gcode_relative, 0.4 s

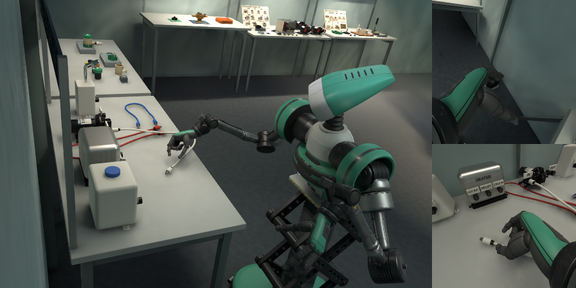R 505 -404 60, 45 52 -73, 76 -65 0, 19, tips 15 23 124, 15 71 125, 6 44 74, -10 40 66, -21 39 60. L 480 372 227, 67 -42 -61, -33 -91 26, 96, tips 15 12 123, 21 -106 124, 4 -106 125, -13 -107 122, -28 -104 102. Base. Camera 1039 951 918, -42 -78 -47, -90 41 13

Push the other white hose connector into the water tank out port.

T1 G91 G1 X6.7 Y8.2 Z-5.5 A0.0 B0.0 C-0.5 S17.4
T1 M100 (thumb) -0.1 1.2 0.0
T1 M100 (index) -0.9 -2.1 0.0
